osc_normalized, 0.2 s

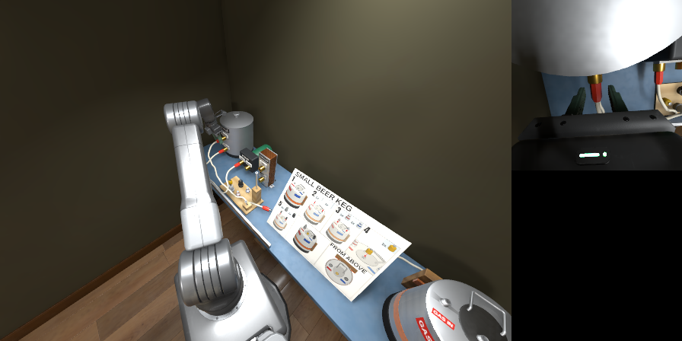R 772 -258 906, 4 -19 -98, -98 -22 0, 42. Base. Camera -96 -40 1528, 61 -34 -72, -48 -88 0

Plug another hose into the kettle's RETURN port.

[-0.004, 0.001, 0.003, 0.000, 0.000, 0.007, 0.16, -0.002, 0.002, 0.001]
